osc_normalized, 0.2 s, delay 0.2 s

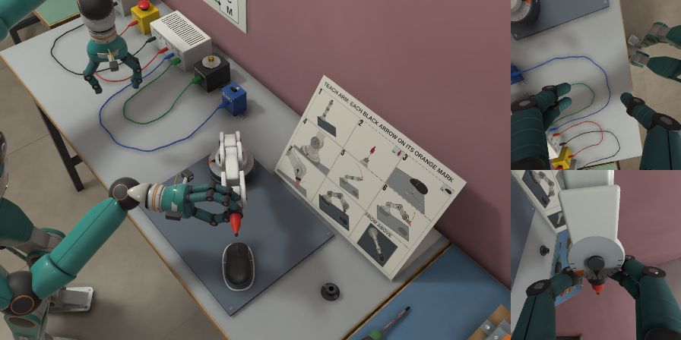R 695 -89 211, 99 -13 2, -1 7 100, 29, tips 0 -23 145, 12 24 146, -12 23 146. L 384 249 233, -2 0 -100, -92 -38 2, 72, tips 0 45 145, 12 -44 147, -12 -44 146. Base. Camera 765 -681 1123, -2 61 -79, 100 4 0

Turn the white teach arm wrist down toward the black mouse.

[-0.003, 0.019, -0.116, 0.212, 0.023, -0.005, 0.77, 0.000, 0.000, 0.000, 0.000, 0.000, 0.000, 0.000, 0.000, 0.000, 0.000, 0.000, 0.000, 0.000, 0.000, 0.000, -0.14, 0.000, 0.000, 0.000, 0.000, 0.000, 0.000, 0.000, 0.000, 0.000, 0.000, 0.000, 0.000]
